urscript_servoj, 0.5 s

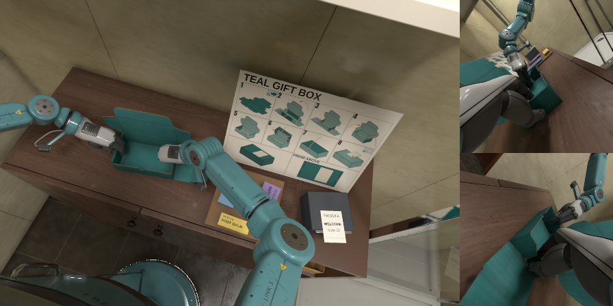R joints 62 22 -79 78 76 -42 -57, 515 -3 17, 34 5 -94, -13 99 0, 0, tips 16 41 124, 17 51 125, 6 46 63. L joints 63 48 -85 81 -51 42 96, 475 168 26, 4 -26 -96, -12 96 -26, 0, tips 16 -40 123, 16 -59 124, 6 -48 63. Torso joints 324. Base. Camera 211 -199 797, 43 5 -90, 28 -96 8
servoj([1.0862, 0.3758, -1.3846, 1.3608, 1.3337, -0.7327, -0.9969]) # right
rq_move(255) # right
set_thumb([0.016, 0.041, 0.124]) # right
set_index([0.017, 0.051, 0.125]) # right
set_middle([0.006, 0.046, 0.063]) # right
servoj([1.1079, 0.8400, -1.4873, 1.4083, -0.8888, 0.7404, 1.6769]) # left
rq_move(255) # left
set_thumb([0.016, -0.040, 0.123]) # left
set_index([0.016, -0.059, 0.124]) # left
set_middle([0.006, -0.048, 0.063]) # left
set_torso([0.324])
set_base([0.000, 0.000, 0.0000])

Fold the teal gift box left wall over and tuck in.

servoj([1.0800, 0.3707, -1.3864, 1.3444, 1.3384, -0.7292, -1.0128]) # right
set_thumb([0.019, 0.067, 0.111]) # right
set_index([0.023, 0.023, 0.110]) # right
servoj([1.1382, 0.8579, -1.4975, 1.4421, -0.8980, 0.7480, 1.7233]) # left
rq_move(239) # left
set_thumb([0.016, -0.034, 0.123]) # left
set_index([0.016, -0.063, 0.124]) # left
set_middle([0.006, -0.047, 0.063]) # left
set_base([0.000, 0.000, 0.0004])
